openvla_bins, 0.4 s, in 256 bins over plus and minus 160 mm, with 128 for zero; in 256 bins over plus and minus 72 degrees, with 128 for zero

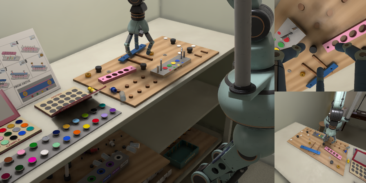R 5 -184 1639, 2 86 50, -93 -17 32, 74, tips 0 -45 147, 39 22 146, -39 22 147. Base. Camera 779, -1 -87 -50

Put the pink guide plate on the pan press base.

80 150 128 128 152 141 132 128 128 128 128 128 128 128 128 128 128 128 128
